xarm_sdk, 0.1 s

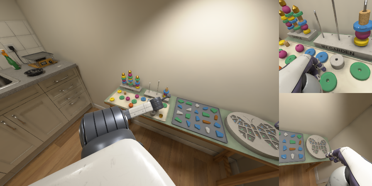R 477 31 423, 0 0 -100, 100 0 0, 96, tips 15 -12 123, 21 106 124, 4 106 125, -13 107 122, -28 104 102. L 441 478 20, 33 -1 -94, -2 -100 0, 39, tips 15 -10 124, 15 -84 126, 6 -43 74, -10 -40 66, -22 -39 59. Base. Head 63 40. Camera 89 76 608, 35 68 -64, 89 -46 0
right.set_servo_cartesian([477.2, 30.8, 423.5, -180.0, 0.0, 90.0])
right.set_gripper_position(850)
right.move_thumb(14.9, -12.0, 123.1)
right.move_index(21.1, 105.6, 124.2)
right.move_middle(3.9, 106.3, 125.3)
right.move_ring(-12.5, 106.7, 121.6)
right.move_little(-28.1, 104.4, 102.2)
left.set_servo_cartesian([441.2, 477.7, 19.6, 179.9, -19.3, -1.0])
left.set_gripper_position(347)
left.move_thumb(15.5, -9.6, 124.0)
left.move_index(14.7, -84.0, 125.7)
left.move_middle(6.5, -43.5, 73.9)
left.move_ring(-9.8, -39.8, 65.8)
left.move_little(-21.5, -38.9, 59.4)
base.move(0.0, 0.0, 0.0)
head.move(62.7, 39.8)

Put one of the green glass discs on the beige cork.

left.set_servo_cartesian([441.6, 477.7, 19.0, 179.9, -19.4, -1.1])
left.set_gripper_position(333)
left.move_thumb(14.9, -12.1, 124.5)
left.move_index(14.7, -81.9, 125.7)
left.move_middle(6.5, -43.5, 74.0)
left.move_ring(-9.8, -39.9, 65.9)
left.move_little(-21.4, -38.9, 59.5)
base.move(-0.1, -0.2, 0.0)
head.move(62.6, 39.7)
